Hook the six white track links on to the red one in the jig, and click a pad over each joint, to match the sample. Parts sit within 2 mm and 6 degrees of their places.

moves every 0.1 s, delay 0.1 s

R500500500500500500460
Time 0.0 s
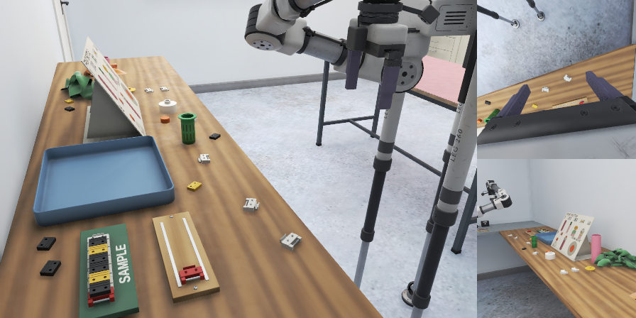C526 R557555423499600500522501403110e514534493

R498504499500502500460e501496505
R494510497500505500460e502491511
R488519495500509500500e503486517
R483527493500513500460e503487518
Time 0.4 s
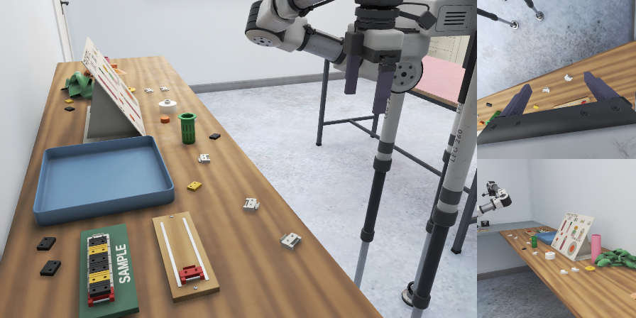C526 R554560422499600501515501401089e515531497

R478535491500516500470e500498513
R474540488499518500500
R473543488499520500500
R473543488499521500500
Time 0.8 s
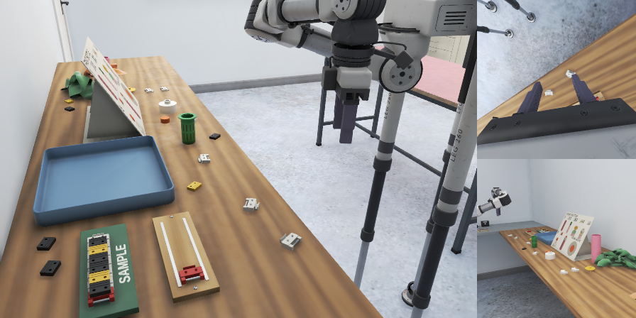C526 R544576417500600501489501401059e514533501

R474543488500520500500
R474543488500520500500
R474542488499520500500
R475540489499519501500
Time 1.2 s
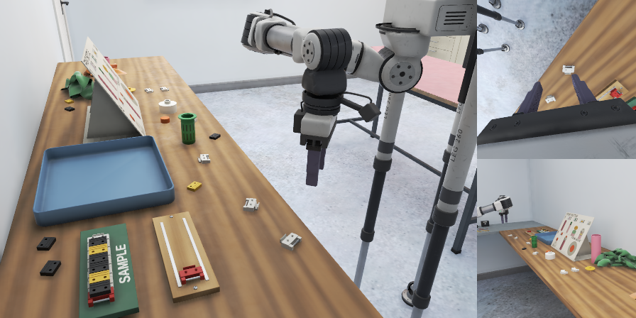C526 R533595412500600500459501409059e512541500

R479534491500516501500
R484526493500512500500
R490519495499508500500
R495513498
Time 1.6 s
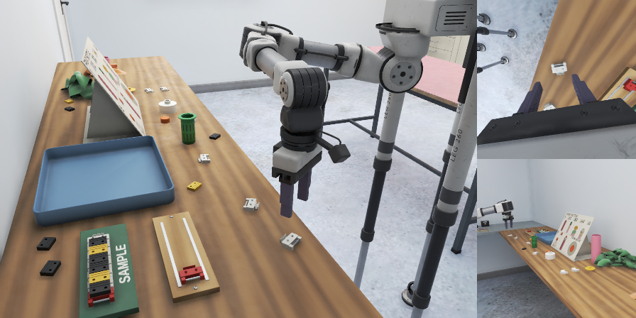C526 R525607408500600500442500418059e511546498

R498507499500501500500
R500504499
hold
hold
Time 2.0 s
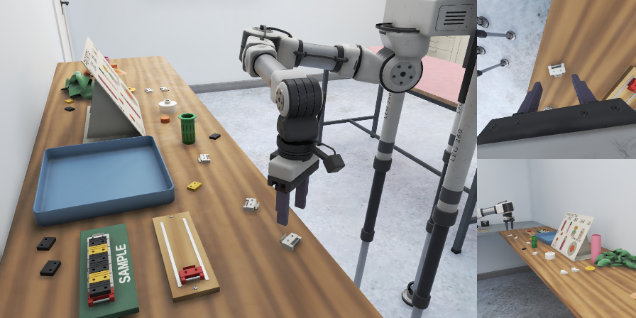C526 R525609408500600500442500419059e511547497

R500501500
R501507499
R502514498
R502518498
R501518499500501501500
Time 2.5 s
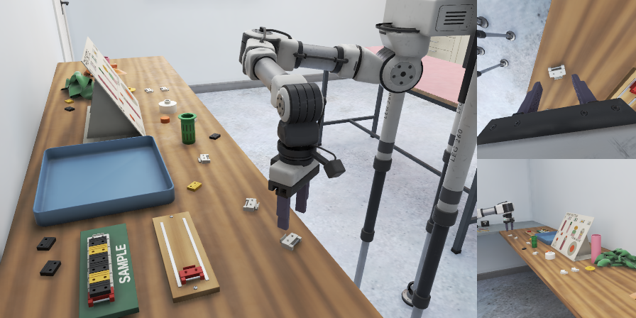C526 R526613407500600500442500419059e510550496

R500518499
R500517500500500500500
R500515500
R500512500
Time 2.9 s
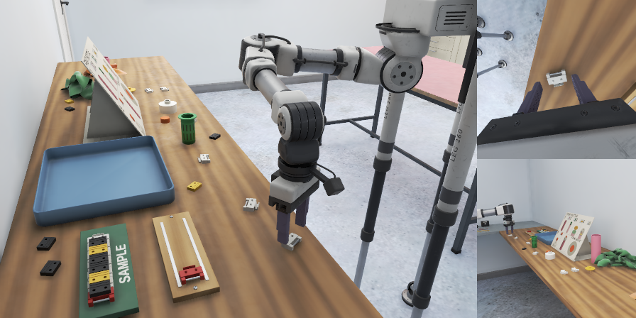C526 R526621407500600500441500419059e510553496

R500508500
R500505500
hold
hold
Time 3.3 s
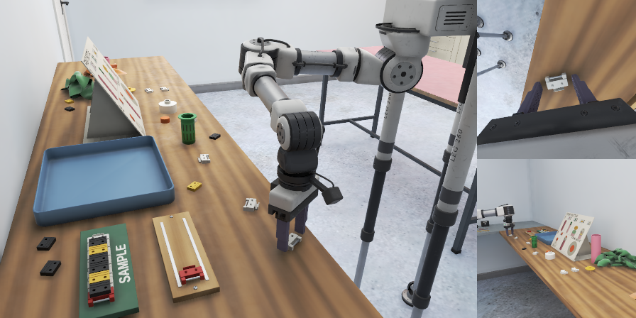C526 R526624407500600500441500419059e510554495

hold
R500500500500500500460
R500500500500500500460
R500500500500500500460
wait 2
R500500500500500500460
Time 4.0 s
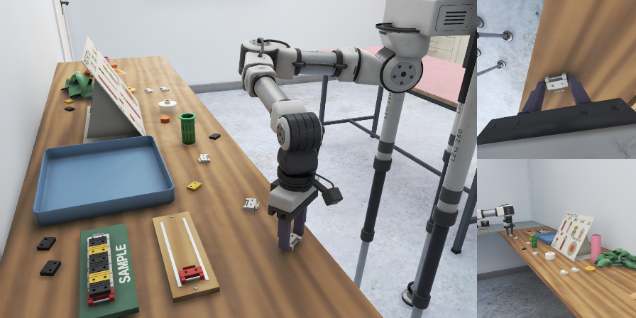C526 R526624407500600500441500419040e510554495

R500500500500500500490
R500500500500500500490
R500495500500500500490
R500488500
R496479499500503500500
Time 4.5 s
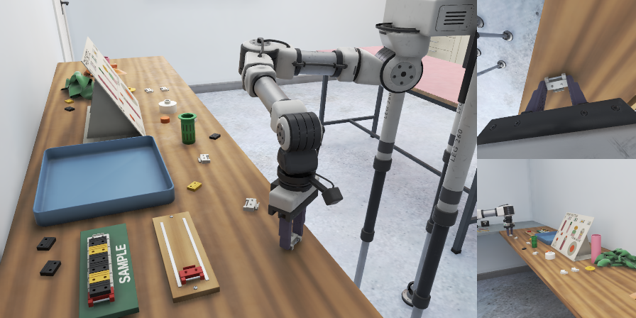C526 R526622407500600500441500419039e510553496

R489472496500507500500
R476471492500510500500
R463477488500513500500
R455484485500515500500
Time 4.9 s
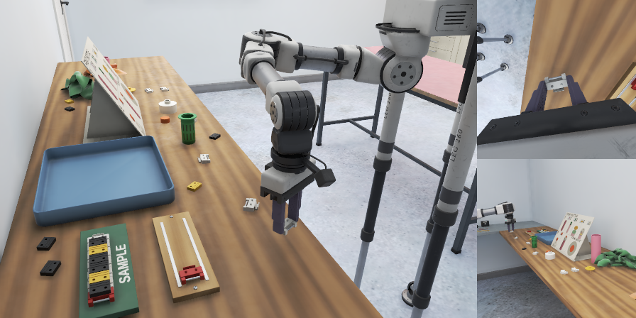C526 R516610404500600500430500429039e511548494

R451492484500515500500
R450498483500515501500
R450500483500516501500
R451501483500516501500
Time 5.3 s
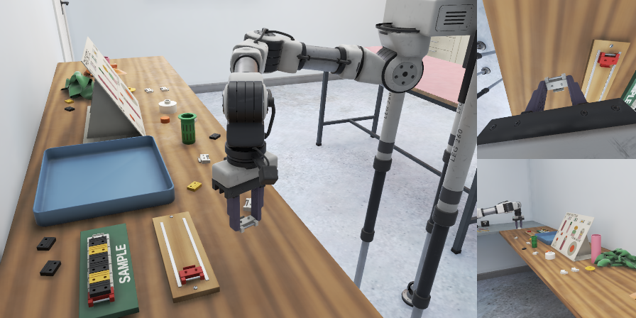C526 R498608397501600500417501444039e512549485

R453503484500515501500
R460506487500513501500
R470510491500510502500
R482512494500506502500
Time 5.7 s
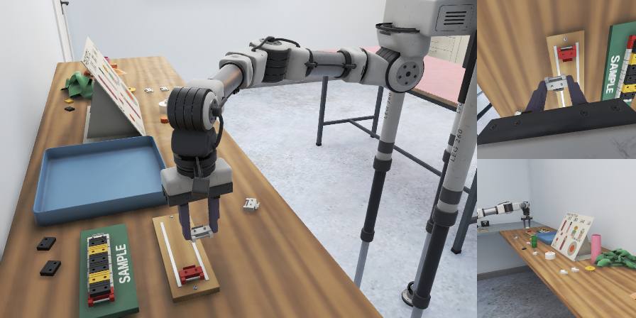C526 R479609391501600500407501463039e515552472

R492511497
R498508499
R500505500
R500503500
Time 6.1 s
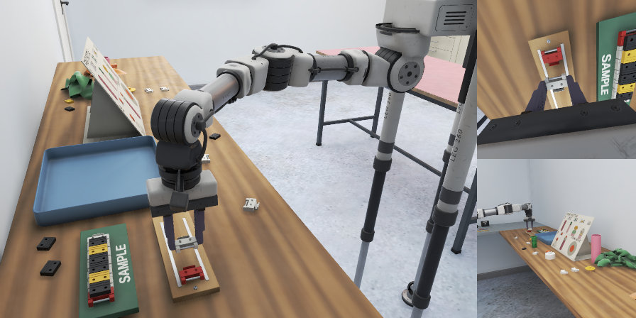C526 R476613389500600500406500466039e516554471

R500502500
hold
hold
hold
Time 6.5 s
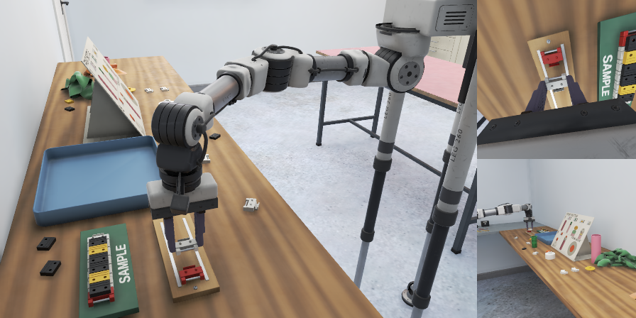C526 R476614390500600500406500466039e516554471

R502506494500501500500
R503512488
R503513489500501500500
R501509494
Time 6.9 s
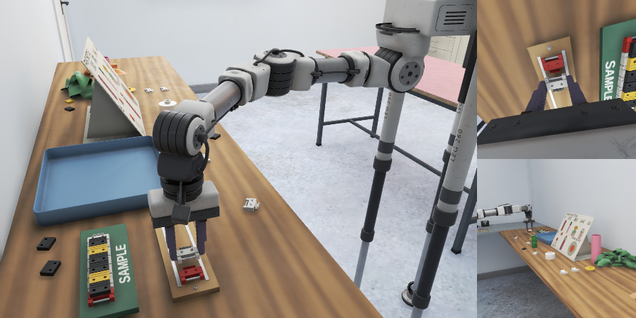C526 R477618386500600500406500467039e517556467

R501507497
R501507497
R500507498
R500505500
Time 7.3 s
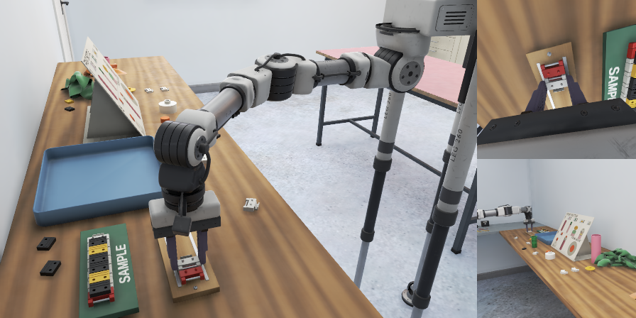C526 R477621385500600500405500467039e518558466

R500502500
hold
hold
R500501500500500500514
R500501500500500500512
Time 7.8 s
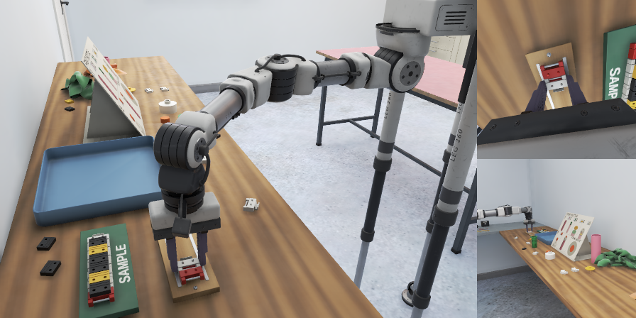C526 R477621385500600500405500467039e518558466

hold
R500501500
hold
hold
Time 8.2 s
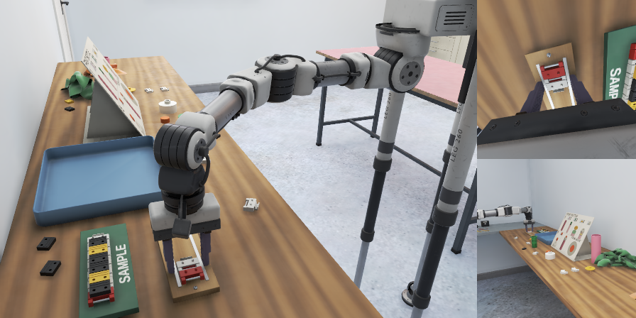C526 R477621385500600500405500467051e518558466

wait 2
R500492500500501500508
R501484501500503500500
R504478507500511500500
R507477514500521500500
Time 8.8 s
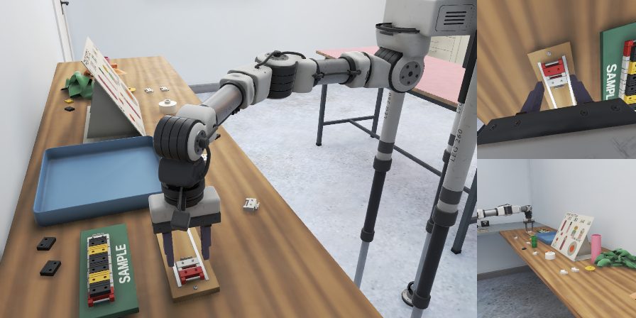C526 R478615386500600500403500475059e517555468

R512479525500531500500
R518484534500538500500
R521490538500540499500
R521494539500541499500
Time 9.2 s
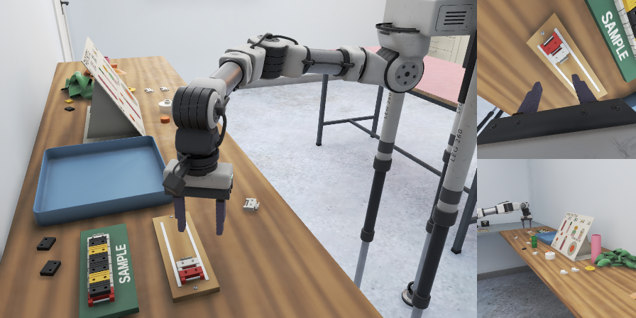C526 R485608399499600500404499526059e512548486

R521498539500541499500
R521499539500541499500
R521500539500541499500e500493542
R521500539500541499500e503491542
